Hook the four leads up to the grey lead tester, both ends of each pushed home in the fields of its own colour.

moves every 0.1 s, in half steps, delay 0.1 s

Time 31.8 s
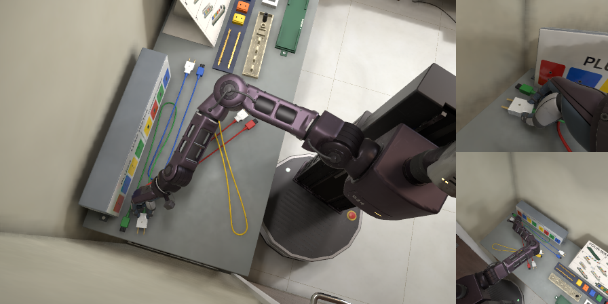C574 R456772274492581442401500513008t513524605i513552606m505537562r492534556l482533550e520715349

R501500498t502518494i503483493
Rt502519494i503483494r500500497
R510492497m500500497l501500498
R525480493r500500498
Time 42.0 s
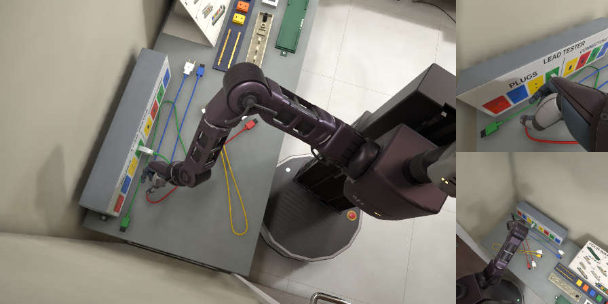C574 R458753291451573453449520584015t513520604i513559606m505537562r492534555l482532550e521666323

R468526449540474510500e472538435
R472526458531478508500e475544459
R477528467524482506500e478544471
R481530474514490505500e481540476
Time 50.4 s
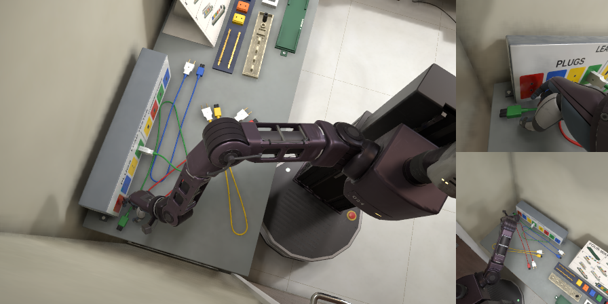C574 R447768275452581466446503584022t512517604i513567606m505537562r492534555l482533550e513684303

R486526487i500495500
R487522489i500498500
R497514490
R516506490
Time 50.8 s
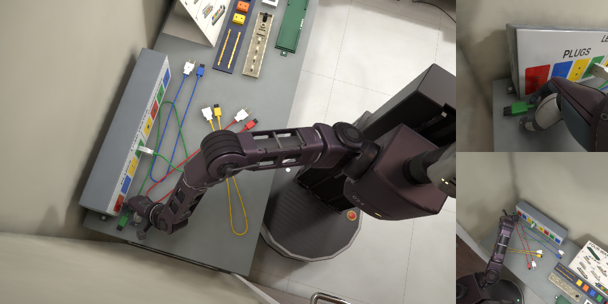C574 R445772273451581467448503585020t512517604i513562605m505537562r492534555l482533550e512688299

R529500486498496501500
R537500484500492500500
R537500482500492500500i499498500
R535500483500492500500
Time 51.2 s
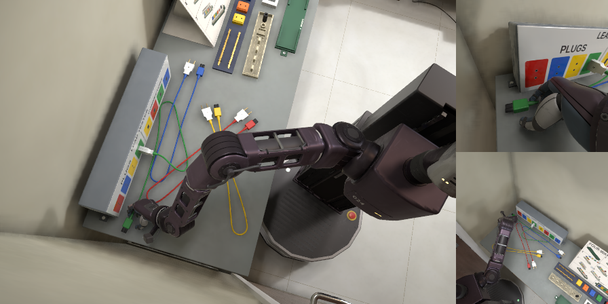C574 R451773270452581466445503583020t512517604i513562605m505537562r492534555l482533550e513686298

R526496487500494500500e498498517
R513486494e497498528
R501472512500498500500e498490538
R499454533503498503500
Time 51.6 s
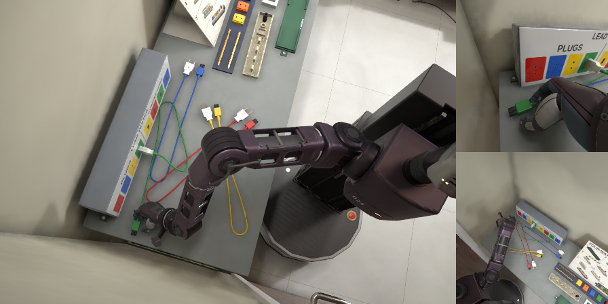C574 R454770269453581464442503582019t512517604i512561605m505537562r492534555l482533550e513685302

R499456542i501500500
R501472527503500503500
hold
Ri499500500
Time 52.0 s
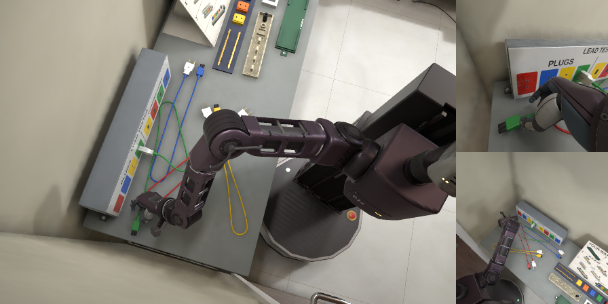C574 R453764275452581466442500581019t512517604i513561605m505537562r492534555l482533550e514681308

Ri499500500
hold
hold
R511484495499490498500
R516472492499480496500
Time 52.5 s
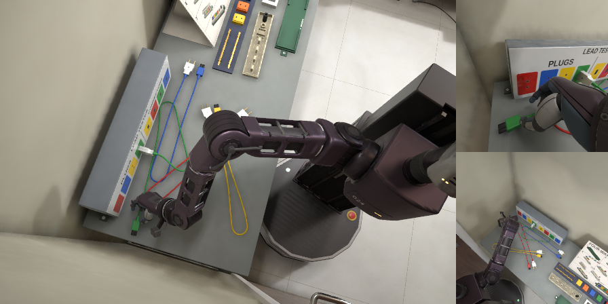C574 R453764274452581466441500581019t512517604i512561605m505537562r492534555l482533550e514680309

R517466493498466494500
R510472499498458494500
R501482504497448497500
R494490508498446499500
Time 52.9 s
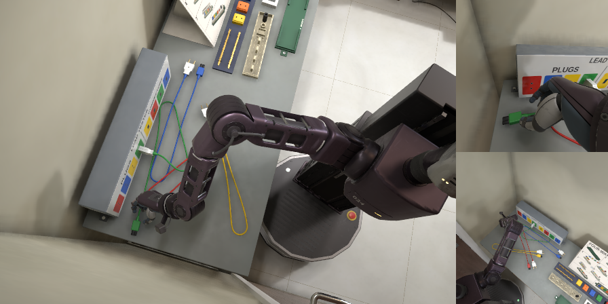C574 R456759273465582455424503564019t512517604i512561605m505537562r492534555l482533550e516677321

R489500511498446501500
R486506510499452502500
R486512510499458504500
R487514507502466506500e498542540
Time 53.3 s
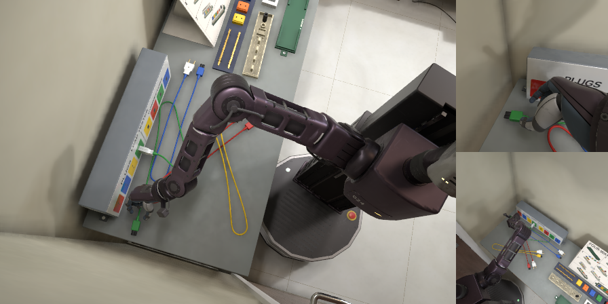C574 R454759275483581444406503533019t512517604i512561605m505537562r492534555l482533550e517681332

R491520504501476504500e498542532
R495520503501484504500
R499514502
hold
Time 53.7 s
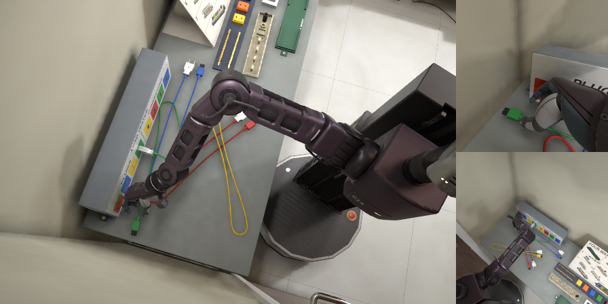C574 R452763276490581443402500518019t512517604i512561605m505537562r492534555l482533550e516688337

hold
hold
R502516485498500501500
R502534475498502501500e488544493
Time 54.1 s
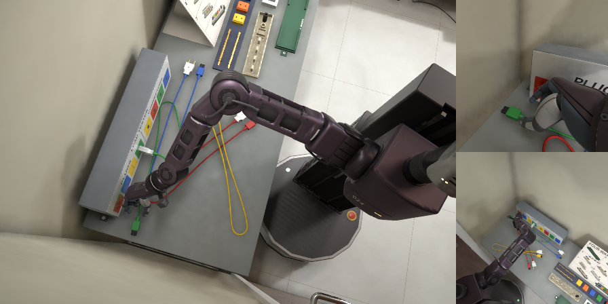C574 R452764275490581442402500518019t512517604i512561605m505537562r492534555l482533550e516689336

R499542473e486546487
R498532478
R499522482
R500514485
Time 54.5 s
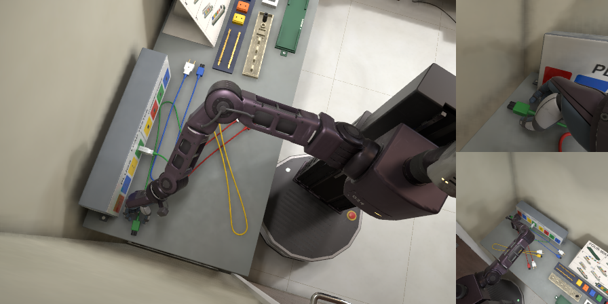C574 R452771270489581442402500519019t512517604i512561605m505537562r492534555l482533550e513696333

R500508494
R501502498
hold
hold
Rt500505500i500494500
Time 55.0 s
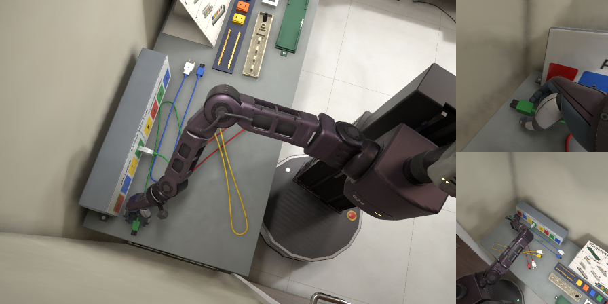C574 R452772269489581442402500519019t513517604i512561605m505537562r492534555l482533550e513697332

hold
Ri500494500
Rt500504500i501494500
Rt500504500i501494500
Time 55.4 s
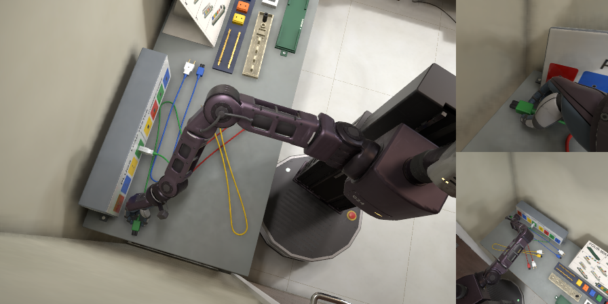C574 R452772269489581442402500519012t513522604i513555606m505537562r492534555l482533550e513697332

Rt500504500i501493500
Rt500509498i501490497l500500499
Rt502519494i503480492m500500497r500500497l500500498
R504496499t502523491i504477489
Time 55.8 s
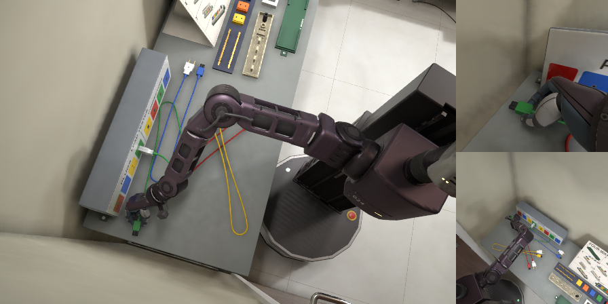C574 R452772269489581442402500519009t513523605i513552606m505537562r492534555l482533549e513697332

R509478502t501515495i502486495l501500498
R518458504498502499500i502487495m500500497r500500498l501500498
R524444514491508488500r500500498
R529444525485516475500m500500497r500500498l500500498
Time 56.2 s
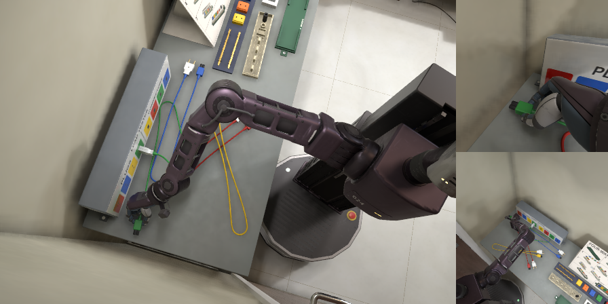C574 R454766270490580440402503521009t513523604i513552605m505537558r492534552l483533547e515693336

R533448539478522464500t501516495i502485494m500500497r499500498l500500498e527430524
R534454549477526461500t502519494i503482493r499500498
R534458557475530461500t502522492i504479491m500500498r500500498l500501498
R533464564476532463500t503525490i505476489m500500498r500501498
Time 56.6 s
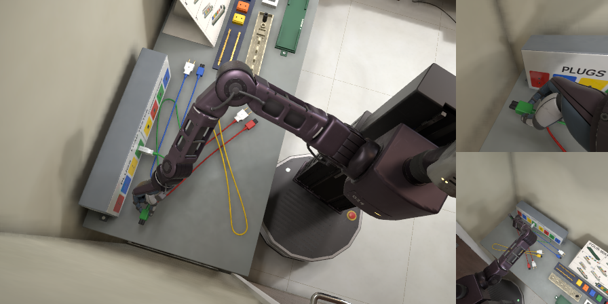C574 R461756279498570429411532534009t513523604i513552605m505537555r492534549l482533545e521678340

R532470568476534465500t503528488i505474487m500501498
R532474572477536467500t504530487i506471485l500501499
R532474572475538469500r500501499
R534480574475538469500
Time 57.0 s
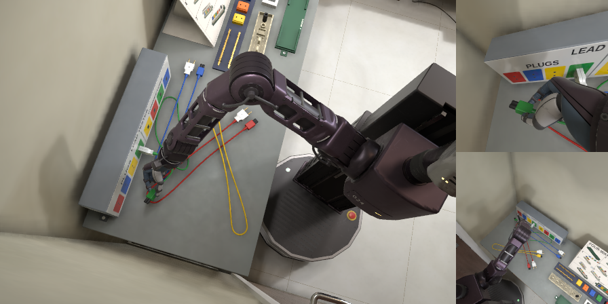C574 R467751293494558419432557545008t513524604i513552605m505538553r492535548l482534543e527660329

R535484578476540471500l500501499
R534488580476540473500
R534492580475540478500
R532496583474542478500t502527489i505474487r500501499
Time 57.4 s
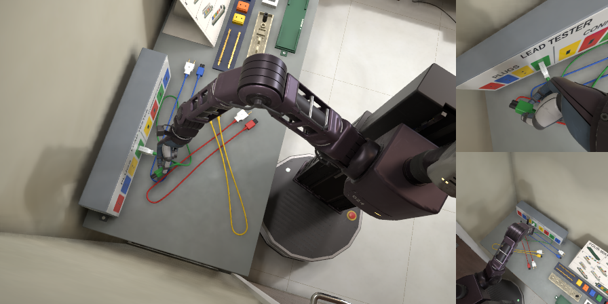C574 R473748309480545413457576549008t513524604i513552605m505538553r492536547l482535542e531655329

R533500584472542480500t501519494i503481493m500500499
R530502583471542483500t501513496i502487495
R528504584469542485500
R526508584470542487500
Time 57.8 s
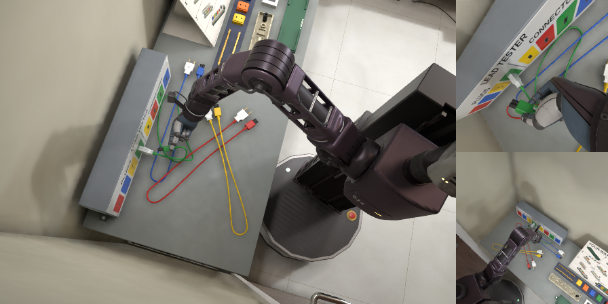C574 R478747326459530414481589541009t513524604i513553605m505538552r492536547l482535542e534656337

R524512585468542490500
R523516585469542492500
R520520584467540494500
R518526582465540495500t501517495i503483494m500500501
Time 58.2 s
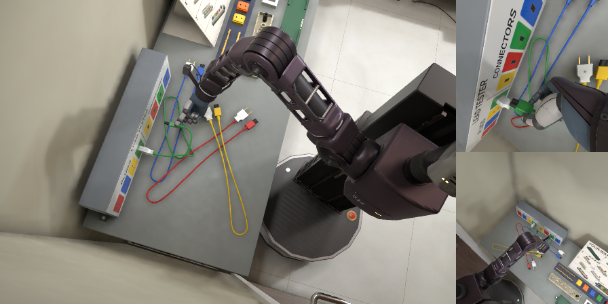C574 R482750344436515424497597522009t513524604i513553605m505538552r492536547l482535542e535662348

R511532580464536497500t502520493i504480492
R505536575467532500500t502523491i504477490
R499540566480520501500t502525490i503474488
R493542558492510500500t504528488i502471485
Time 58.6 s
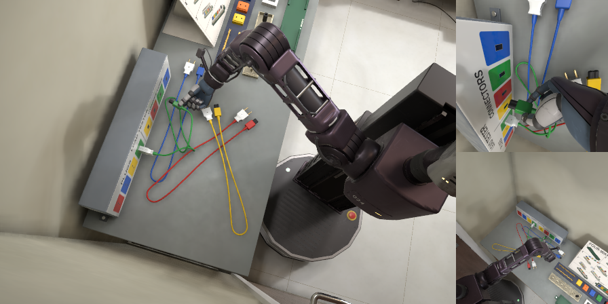C574 R483757360421501438500600501008t512525604i516553605m505538553r492536546l482535542e534673357

R488538542t505529487i503470484
R489530528
R491516513i506471485
R495506503t503526489i505474488
